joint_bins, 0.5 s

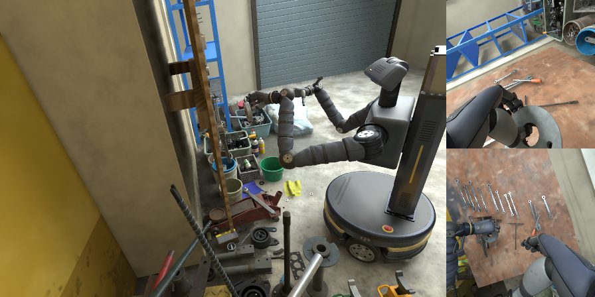R joints 40 17 4 107 -95 76 -153, 533 -108 745, -12 93 -34, 87 27 42, 96, tips 15 -12 123, 21 106 124, 4 106 125, -13 107 122, -28 104 102. L joints 73 27 -34 106 16 -92 -42, 654 237 825, 68 67 -29, -70 72 3, 24, tips 18 -24 124, 21 -64 125, 4 -62 126, -12 -54 120, -28 -59 110. Torso joints 235. Camera -39 1272 1370, 56 -64 -53, -80 -58 -14

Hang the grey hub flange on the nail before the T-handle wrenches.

128 128 128 128 128 128 128 255 128 128 128 128 128 128 128 128 128 128 128 128 128 128 128 148 130 127 87 121 165 108 25 127 128 127 128 128 128 128 128 128 128 128 128 128 128 128 128
